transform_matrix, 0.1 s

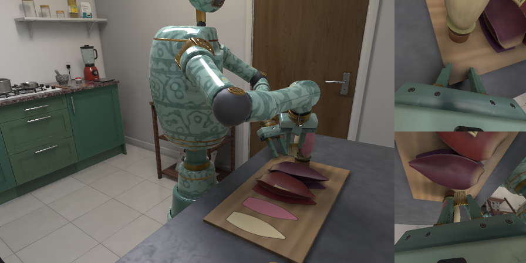R 380 -237 137, 2 37 -93, -100 3 -1, 32. L 365 -71 27, 34 -55 -76, -85 -53 0, 40. Base. Camera 177 -1156 512, -14 93 -34, 99 13 -4
right matrix: -0.021 -1.000 0.015 0.380 -0.930 0.025 0.366 -0.237 -0.367 -0.006 -0.930 0.137; gripper: 0.032
left matrix: 0.401 -0.850 0.343 0.365 -0.645 -0.528 -0.553 -0.071 0.651 0.001 -0.759 0.027; gripper: 0.040
base: 0.000 0.000 0.000

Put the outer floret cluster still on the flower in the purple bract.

right matrix: 0.131 -0.990 -0.049 0.379 -0.910 -0.140 0.389 -0.242 -0.392 -0.006 -0.920 0.137; gripper: 0.031
left matrix: 0.409 -0.849 0.336 0.365 -0.646 -0.529 -0.550 -0.070 0.644 0.008 -0.765 0.022
